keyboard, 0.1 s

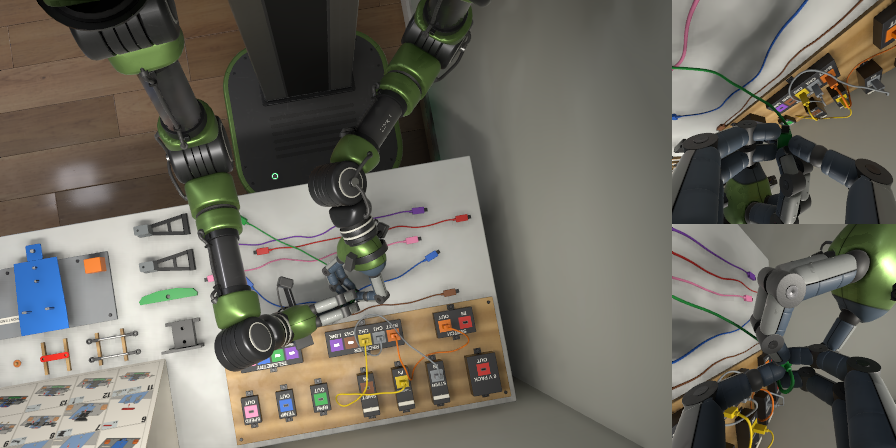R 40 1273 -40, 90 27 33, 25 -96 10, 0, tips 0 -8 127, 12 9 130, -12 -1 127. L 34 1279 -35, -13 72 -68, 80 -33 -50, 8, tips 0 13 128, 12 -12 131, -12 -12 130. Base. Camera 1401, 0 100 8, 100 0 0

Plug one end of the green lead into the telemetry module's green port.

R> index 0 -1 0 L> x8 thumb 0 3 1 index 0 -3 1 middle 0 -3 1
